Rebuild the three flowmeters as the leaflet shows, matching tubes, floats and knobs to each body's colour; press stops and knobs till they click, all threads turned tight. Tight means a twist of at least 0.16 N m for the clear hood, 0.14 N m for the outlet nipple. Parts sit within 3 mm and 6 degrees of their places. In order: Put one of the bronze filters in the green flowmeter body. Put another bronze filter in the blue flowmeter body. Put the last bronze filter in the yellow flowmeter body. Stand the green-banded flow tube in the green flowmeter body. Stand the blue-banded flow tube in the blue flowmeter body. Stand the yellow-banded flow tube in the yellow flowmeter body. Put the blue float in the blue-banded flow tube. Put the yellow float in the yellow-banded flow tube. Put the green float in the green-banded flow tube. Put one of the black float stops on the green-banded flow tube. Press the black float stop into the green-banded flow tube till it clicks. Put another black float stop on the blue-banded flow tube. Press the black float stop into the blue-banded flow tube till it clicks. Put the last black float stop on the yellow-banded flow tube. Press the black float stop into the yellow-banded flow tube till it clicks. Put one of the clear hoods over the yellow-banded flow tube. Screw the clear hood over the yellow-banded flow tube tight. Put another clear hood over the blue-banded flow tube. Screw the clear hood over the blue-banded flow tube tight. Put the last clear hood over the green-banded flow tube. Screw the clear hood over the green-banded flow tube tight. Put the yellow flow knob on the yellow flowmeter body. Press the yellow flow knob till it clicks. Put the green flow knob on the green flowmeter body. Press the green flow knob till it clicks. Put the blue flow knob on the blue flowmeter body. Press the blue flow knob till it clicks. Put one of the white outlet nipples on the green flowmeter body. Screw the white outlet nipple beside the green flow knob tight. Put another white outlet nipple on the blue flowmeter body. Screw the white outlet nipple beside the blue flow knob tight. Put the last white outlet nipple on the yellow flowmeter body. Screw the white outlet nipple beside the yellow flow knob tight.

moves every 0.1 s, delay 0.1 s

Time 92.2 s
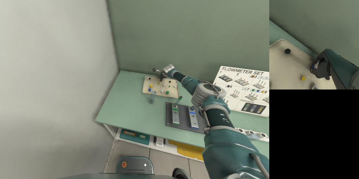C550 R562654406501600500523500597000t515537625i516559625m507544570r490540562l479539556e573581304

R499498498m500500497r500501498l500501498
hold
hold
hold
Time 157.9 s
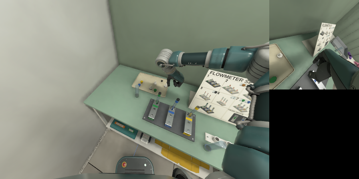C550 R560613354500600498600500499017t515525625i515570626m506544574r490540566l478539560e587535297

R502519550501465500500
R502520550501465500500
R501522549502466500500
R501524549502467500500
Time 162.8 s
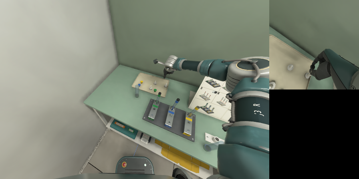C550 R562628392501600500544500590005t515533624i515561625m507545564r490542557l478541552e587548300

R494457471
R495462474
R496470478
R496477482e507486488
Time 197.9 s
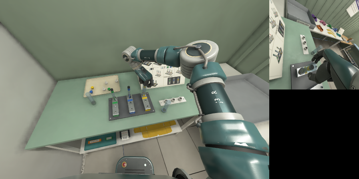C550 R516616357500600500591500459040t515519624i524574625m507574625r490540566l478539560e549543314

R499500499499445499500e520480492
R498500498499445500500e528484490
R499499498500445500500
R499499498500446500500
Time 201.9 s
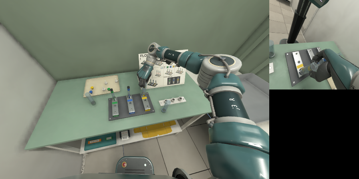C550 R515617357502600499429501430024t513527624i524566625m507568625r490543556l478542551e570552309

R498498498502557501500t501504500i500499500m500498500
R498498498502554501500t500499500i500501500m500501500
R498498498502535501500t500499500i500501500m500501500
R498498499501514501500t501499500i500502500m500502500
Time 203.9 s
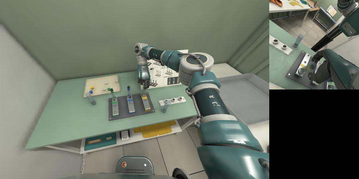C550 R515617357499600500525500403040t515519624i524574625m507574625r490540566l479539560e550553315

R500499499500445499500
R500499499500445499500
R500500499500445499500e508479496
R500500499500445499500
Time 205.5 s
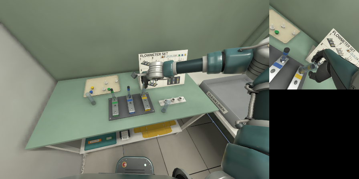C550 R515617357501600500477501597031t515524624i524570625m507570626r490540566l479539560e586532297

R498500499500493501500t500504500i500496500m500501500
Rt500501500i499500500m500499500
R499500499t501506499i499498500m500495499r500500499l500500499
Rt502512497i499495499m500493498r500500497l500500497
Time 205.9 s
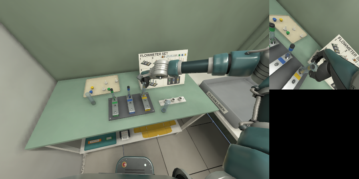C550 R515616357500600500461500592028t515526625i524569625m506569626r490540566l479539560e589534295

Rt502513496i499494498
R499500499500504500500t501510497i500496498m500495498r500500497l501500497e502507501
R499500499500522499500r500500497l501501498e498516507
R499500499500543499500l501501498
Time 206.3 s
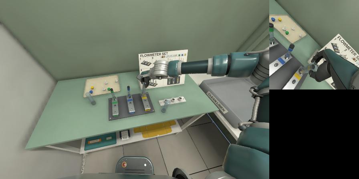C550 R515617357500600500465500594025t515527624i524568625m507568625r490540562l479539556e590535295

R499500499500555500500t501509498r500500497l500500498
R499499500501557500500t501510497i499494499m499494498l500500498
R500499500501557499500t501512497r500501497l500500498
R500499499500557499500t501514496i499494499m499493498l500501498e453501523
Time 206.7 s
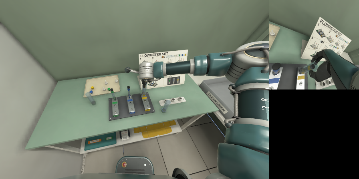C550 R515617357500600500539500592025t515527624i524567625m506568625r490540559l479540554e580540303

R500499499500558499500m500494498l500501498e452501520
R500499499500557499500t501509498i499496499m500496499r499501498
R500499498500557499500l500501499e459506513
R500499498500557499500t501511497r500501499e460499509
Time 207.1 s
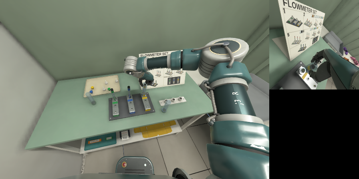C550 R515617357500600500594500535025t515527624i524567625m506567625r490541557l478541552e563541311

R500499499500557499500t500513497i499495499m500495499r500502499
R500498499500556500500t500515496i499494499m500495498
R500499498501556500500t501515496
R500499498501557500500t501516496i499493499m500494498
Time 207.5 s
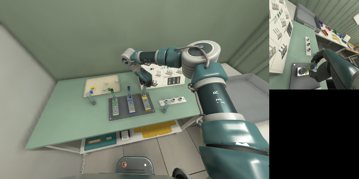C550 R515617357500600500590500456025t515527624i524567625m506567625r490543556l478542551e550544314

R500498498500557500500
R500499498500556500500
R499499498501556500500
R499499498501557500500
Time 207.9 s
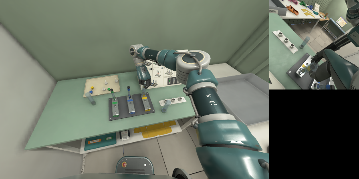C550 R515617357501600500531499405025t514527624i524566625m507567625r490543556l478542551e547552315

R499499497501557501500
R499499498501557501500
R499498497501557500500
R498498498501557500500
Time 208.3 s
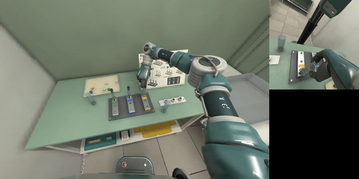C550 R515617357501600500452500412025t514527624i524566625m507567625r490543556l478542551e560555313

R498498498501557501500t504516496
R498498498502557501500t503512497i499496499m500495499e551492473
R498498498502557501500t501504499i500499499m500498499
R498498498502553501500t499499500i500501500m500501500
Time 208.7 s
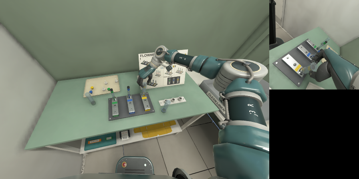C550 R515617357502600499404501474025t514527624i524566625m507567625r490543556l478542551e581553304

R498498498501535501500t500499500i500501500m500501500
Rt500498500i500502500m500502500
Rt501498500i500503500m500502500
Rt501495500i500506500m500505500r500499501l500499501
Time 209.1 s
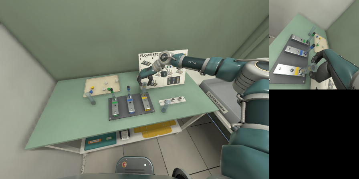C550 R515616357500600499401501514030t513524624i524568625m507569625r490543556l478542551e590548298

R499499499501500500500t502494500i500506500r500499502l500500503
R499499498501490500500t501496500r500498506l500499504
R500500499501470500500t501499500r500499504
R499500500500452500500r500497504l501498505
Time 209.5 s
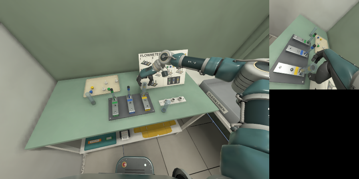C550 R515616357500600500400501505040t514519624i524574625m507574626r490541560l478541554e590549298

R498500500500445500500r500498503l501498503
R497499499500444500500r500499503l501499503
R498499498500444499500
R499499498500444499500r500500502l500500501e444500522
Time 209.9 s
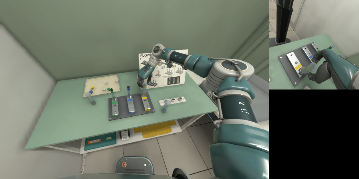C550 R515616357500600500424500435040t515519624i524575625m507574626r490539564l479539558e575555307

R499500498499444499500r500500502l500500501
R499499499499444499500r500501501
R499500498500444499500r500501501
R499499499500444499500
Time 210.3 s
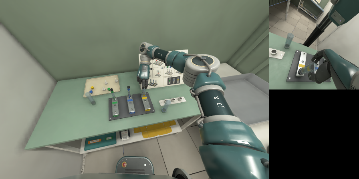C550 R515617357499600500493500400040t515519624i524575625m507574626r490540565l479539560e555555314

R499499499500444499500e475484502
R499499499500444499500
R500499498501444499500e495477499
R500500498500445499500
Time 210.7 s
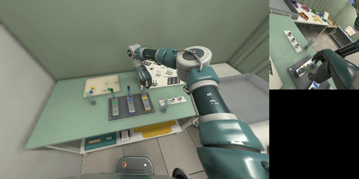C550 R515616357500600500566500425040t515519624i524575625m507574626r490540566l479539560e547549315

R500499499500445499500
R500500499500445499500
R499499499500445500500
R499499498500445500500
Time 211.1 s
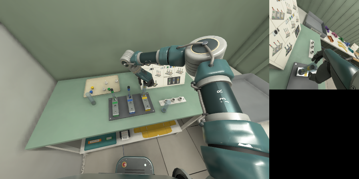C550 R516617357500600500600500495040t515519624i524575625m507574626r490540566l479539560e551541314

R499499498500445500500
R499500498500445500500
R499500499500445500500
R499499499500445500500
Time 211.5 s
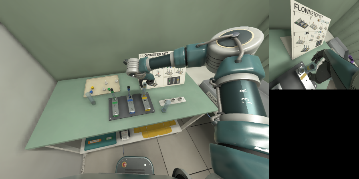C550 R515617357500600500574500567040t515519624i524575625m507574626r490540566l479539560e563534309

R499499499500445500500
R499499499500445500500t500505500i499495500m500494500
R499500499499445501500
R499500499500452501500t500505500i500495500m500494500
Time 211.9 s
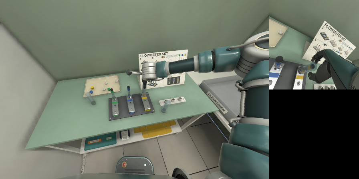C550 R515617357501600500504500600035t515521624i524572625m507571626r490540566l479539560e580533301

R499500500500466501500t500504500i500495500m500499500e523509486
R498500500500480501500t500504500i501500500
Rt500504500i500501500
Rt501500500i500499500m500498499
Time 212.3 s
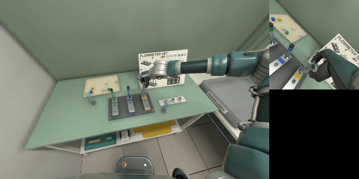C550 R515617357501600500461500592028t515526624i524569625m506569626r490540566l479539560e589535295

Rt501505498i499495499m500495498r500500499l500500499
Rt501511497i499492498m500492497r500500497l501500497
R499500499500510500500t501516496i499492498m499491497e502512502
R499500499500531499500r500500497l501501497e494517510
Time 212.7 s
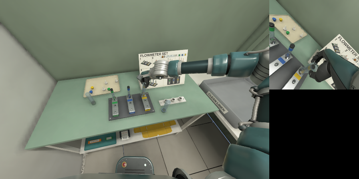C550 R515617357500600500462500593025t515527624i524567625m507568625r490540564l479539558e589535295

R500499499500548499500r500500497l501500497
R499499499501556499500t502514496r500500497l500500498
R499499499501557500500r500500497l500500498
R500499499501557500500r500500497l500500498
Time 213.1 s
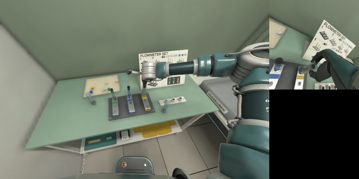C550 R515617357500600500527500596024t515528624i524567625m506568625r490540560l479539555e583540301

R500499499500557499500e453500522
R500499499500557499500r500501498l500501498
R500499499500556499500
R501499498500556499500e460502511
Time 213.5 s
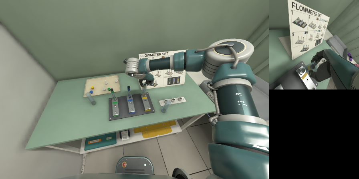C550 R515617357500600500588500547024t515528624i524567625m506567625r491540558l479540552e565541310

R500499498500554499500t501514496r499501499l500501499e462498508
R500498498500551499500
R500498498500547500500
R500498498500544500500t500515496m501494498r500502499
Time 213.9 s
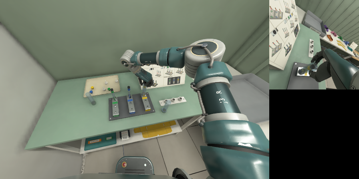C550 R516617357500600500596500474024t515527624i524566625m506566625r490541557l478541551e552543314

R500499498500541500500e487512503
R500498498500540500500e487506503
R499498498501541499500
R499498498501541499500
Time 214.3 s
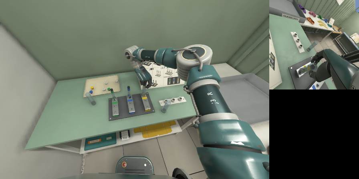C550 R515617357500600499565499424024t514527624i524566625m507567625r490543556l478541551e546547315

R499498498501541500500
R500498498501540501500
R499498498501540501500
R499498498501541500500
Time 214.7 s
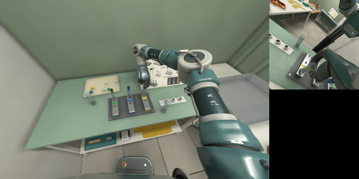C550 R515617357501600500513500401024t514527624i524566625m507567625r490543556l478541551e549551315

R499498498500541500500
R499498498501541501500t503515496i499495499e530498493
R498498498501541501500
R498498498501541500500e538502487
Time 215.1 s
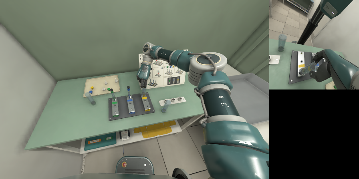C550 R515617357501600500456500410024t512527624i524565625m507567625r490543556l478541551e559552313

R498498498501536500500t507515496
R498499499500497500500e494500501
R498499499t511515496e479499508
Re487503505
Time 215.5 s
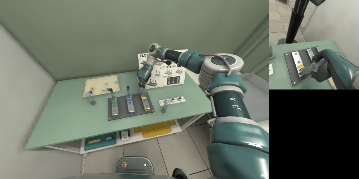C550 R514617357501600499438500421024t512527624i524565625m507567625r490543556l478541551e567552310

hold
hold
R499500498501507500500
R499499498501514500500
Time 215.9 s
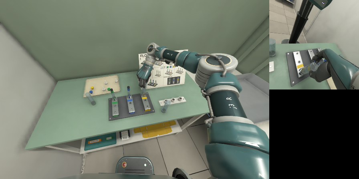C550 R515617357501600499439500421024t514527624i524566625m507566625r490543556l478541551e565552311

R499499498500511500500
R499499498500505500500
Rt510516496i498495498m499493498
hold
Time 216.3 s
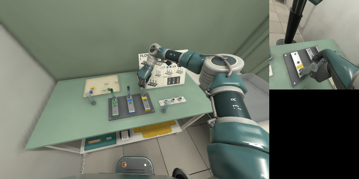C550 R515617357501600499430500429024t511527624i525565625m507567625r490543556l478541551e568552310

Rt508512497i498496499m499495498
Rt503504499i500499500m500498499
Rt500499500i500501500m501501500
Rt500499500m501502500
Rt501499500i500502500m500502500
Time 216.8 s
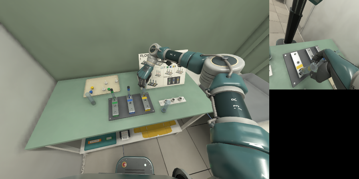C550 R515617357501600499430500429027t511525624i525566625m507568625r490543556l478541551e569552310

Rt501499500i500503500m500503500
Rt502495500i500506500m500505500r500499501l500499501
Rt503494500i500506500m500505500r500499502l501498503
Rt503496500r500498506l501498505
Ri499502500m499501500r500499504
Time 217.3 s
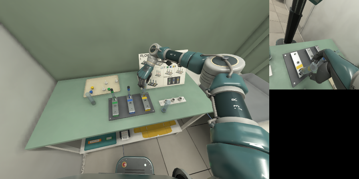C550 R515617357501600499430500429037t512520624i524572625m507573625r490542557l478540552e569552310

Rr500498504
Rr500498503l500500502
Rr500499503
Rl500500502
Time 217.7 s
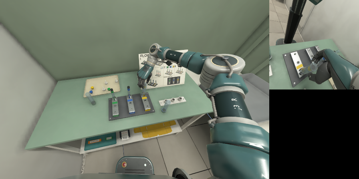C550 R515617357501600499430500429040t514519624i524574625m506574625r490539563l479539556e569552310

R499499499r500500502l500500502
R499494499r500501502
R499487498t501498500i500502500m500502500
R503478494500497500500
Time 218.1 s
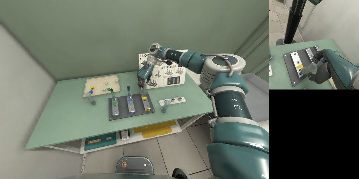C550 R515616357501600499430500429040t514519624i524574625m506574625r490540566l478539559e569552310

R510473489500492500500
R524479479501483500500
R536489469501474500500
R543498463500467500500e525492486
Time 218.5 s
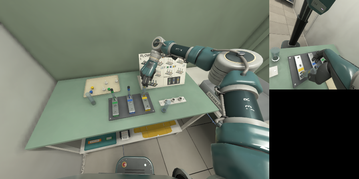C550 R522607352501600500443501418044t515517624i524576625m506576625r490540566l478539559e574547307

R544502462499464499500
R542505464499465499500
R539507466499467500500
R535510469499472500500
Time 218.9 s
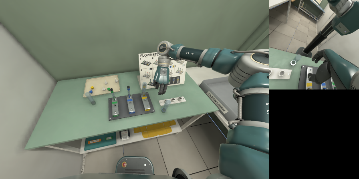C550 R540608337501600501488501401044t515517624i524576625m506576625r490540566l478539559e585544301

R529513474500478499500
R520516482500485499500
R511517489499490500500
R504514495499495500500
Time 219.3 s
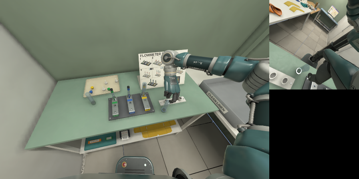C550 R551614328500600501516501401044t515517624i524576625m506576625r490540566l478539559e593545294

R500510498
hold
R499501499
hold
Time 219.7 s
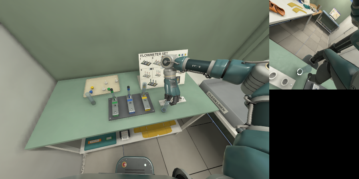C550 R551617327500600500519500402044t515517624i524576625m506576625r490540566l478539559e594547294

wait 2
R499506499
R499512499
R500518499
R500519499t500503500i500498500m500497500
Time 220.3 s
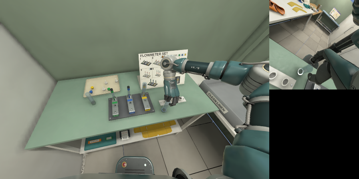C550 R551621328500600500519500402044t515517624i524576625m506576625r490540566l478539559e594548294

R499516499t500505500i500496500m500495500
R499510499m500495500
R499504499t500504500i500496500m500495500
Ri500496500m500495500
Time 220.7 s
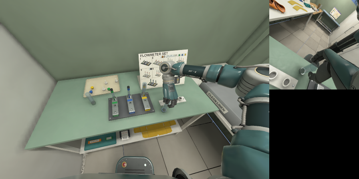C550 R552627328500600500519500402035t515521624i524572625m506571625r490540566l478539559e593551295

Rt500503500i500496500m500495500
Ri500496500m500495500
Rt500503500i500496500m500495500
Rt500498501m500501500
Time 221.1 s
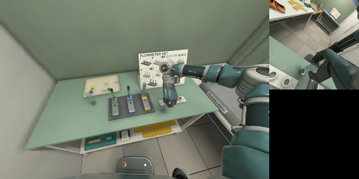C550 R552627328500600500519500402028t515523624i524567625m506566626r490540566l478539559e593552295

Rt500498500i500496500m500501499
Ri500496500
Ri500496500
Rt500506500i500501500m500498500
